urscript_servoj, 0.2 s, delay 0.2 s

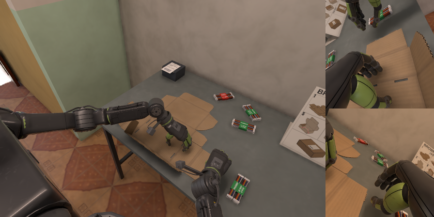R joints 33 58 -52 108 10 -38 65, 559 -261 71, 43 12 -89, 90 6 44, 22, tips 15 29 124, 21 65 125, 4 65 125, -12 64 122, -28 66 110. L joints 53 1 -52 63 57 -66 -28, 542 -89 34, 0 0 -100, -34 94 1, 55, tips 15 -12 124, 21 -82 125, 4 -82 125, -13 -83 122, -28 -85 110. Torso joints 398. Base. Camera 118 -364 759, 55 47 -70, 65 -76 0
servoj([0.5781, 1.0154, -0.9037, 1.8803, 0.1663, -0.6669, 1.1407]) # right
rq_move(198) # right
set_thumb([0.015, 0.029, 0.124]) # right
set_index([0.021, 0.065, 0.125]) # right
set_middle([0.004, 0.065, 0.125]) # right
set_ring([-0.012, 0.064, 0.122]) # right
set_little([-0.028, 0.066, 0.110]) # right
servoj([0.9337, 0.0225, -0.9041, 1.1032, 0.9954, -1.1598, -0.4861]) # left
rq_move(109) # left
set_thumb([0.015, -0.012, 0.124]) # left
set_index([0.021, -0.082, 0.125]) # left
set_middle([0.004, -0.082, 0.125]) # left
set_ring([-0.013, -0.083, 0.122]) # left
set_little([-0.028, -0.085, 0.110]) # left
set_torso([0.398])
set_base([0.000, 0.000, 0.0000])

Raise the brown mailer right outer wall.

servoj([0.4845, 0.9694, -0.8662, 1.8148, 0.0233, -0.6319, 1.2377]) # right
rq_move(215) # right
set_thumb([0.016, 0.034, 0.124]) # right
set_index([0.021, 0.060, 0.125]) # right
set_middle([0.004, 0.062, 0.125]) # right
set_ring([-0.012, 0.062, 0.122]) # right
set_little([-0.028, 0.065, 0.109]) # right
servoj([0.8992, 0.0038, -0.9118, 1.0281, 0.9906, -1.0881, -0.5444]) # left
rq_move(107) # left
set_index([0.021, -0.081, 0.125]) # left
set_middle([0.004, -0.081, 0.125]) # left
set_ring([-0.012, -0.083, 0.122]) # left
set_little([-0.028, -0.084, 0.110]) # left
set_base([0.000, 0.000, -0.0004])
